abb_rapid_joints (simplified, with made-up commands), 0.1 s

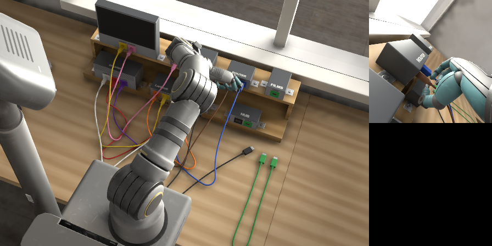R joints 14 61 39 79 -89 88 140, 570 -61 906, 12 -31 -95, 3 -95 31, 13, tips 14 21 91, 14 58 92, 6 37 62. Torso joints 582. Base. Camera -395 -268 2160, 53 19 -83, 39 -92 4
MoveAbsJ [14.0,60.6,38.5,79.2,-89.1,88.5,140.1], v10, fine, tool0;
g_MoveTo 13.4;
Set_thumb [14.5,21.2,90.8];
Set_index [14.1,57.6,91.6];
Set_middle [5.6,36.9,61.7];
Set_torso [581.6];
Set_base [0.0,0.0,0.0];

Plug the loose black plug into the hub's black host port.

MoveAbsJ [14.4,59.7,38.8,80.3,-88.8,88.6,140.4], v50, fine, tool0;
g_MoveTo 12.0;
Set_thumb [14.4,22.6,90.5];
Set_index [14.2,57.0,92.0];
Set_middle [5.6,37.0,62.2];
